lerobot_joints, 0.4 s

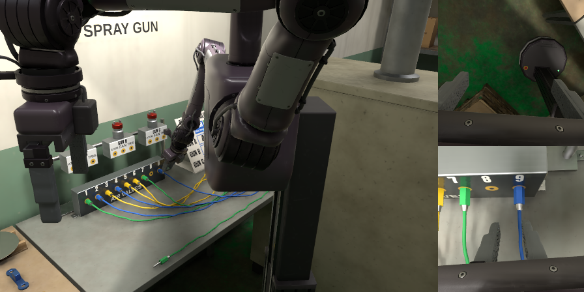R joints -27 100 -49 91 7 -14 135, 277 -651 107, 37 -33 -87, -65 -76 0, 28. L joints 14 147 2 112 -84 58 109, 331 389 605, 0 0 -100, 0 -100 0, 110. Torso joints 903. Base. Camera 170 815 846, -8 -91 -40, -100 7 3
{"right_j1.pos": -27.2, "right_j2.pos": 99.9, "right_j3.pos": -48.8, "right_j4.pos": 91.1, "right_j5.pos": 7.2, "right_j6.pos": -13.8, "right_j7.pos": 134.5, "right_grip.pos": 26, "left_j1.pos": 14.5, "left_j2.pos": 146.6, "left_j3.pos": 2.3, "left_j4.pos": 112.3, "left_j5.pos": -83.5, "left_j6.pos": 58.3, "left_j7.pos": 109.4, "left_grip.pos": 100, "t1.pos": 903.2, "forward.pos": 0.0, "left.pos": 0.0, "turn_left.pos": 0.0}

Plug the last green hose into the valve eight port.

{"right_j1.pos": -29.5, "right_j2.pos": 102.7, "right_j3.pos": -53.3, "right_j4.pos": 103.6, "right_j5.pos": 19.7, "right_j6.pos": -17.8, "right_j7.pos": 118.2, "right_grip.pos": 26, "left_j1.pos": 14.5, "left_j2.pos": 146.6, "left_j3.pos": 2.3, "left_j4.pos": 112.3, "left_j5.pos": -83.5, "left_j6.pos": 58.4, "left_j7.pos": 109.4, "left_grip.pos": 100, "t1.pos": 903.2, "forward.pos": 0.1, "left.pos": 0.0, "turn_left.pos": 0.0}
